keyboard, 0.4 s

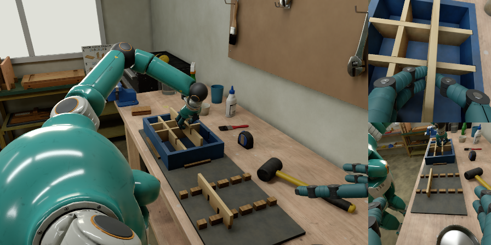R 271 332 431, -49 46 74, 86 11 50, 126, tips 0 -75 146, 12 74 147, -12 74 147. L -2 531 1104, -21 82 54, 91 -5 42, 5, tips 0 12 144, 12 -9 145, -12 -11 146. Base. Camera 637, -1 43 90, 100 1 0

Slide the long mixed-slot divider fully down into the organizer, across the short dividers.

L> a1 f4 x5
